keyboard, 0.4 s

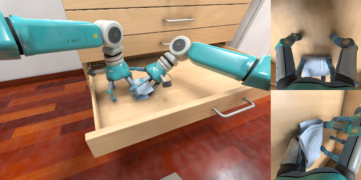R 13 306 379, -69 71 -14, -64 -50 59, 99, tips 0 -14 123, 98 0 107, 0 98 106, -15 0 123. L -50 303 364, 14 99 2, -83 10 55, 92, tips 0 53 123, 53 0 123, 0 -53 123, -53 0 123. Camera 607, 0 64 77, 100 0 0

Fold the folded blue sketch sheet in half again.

L> f1 middle 0 0 -1
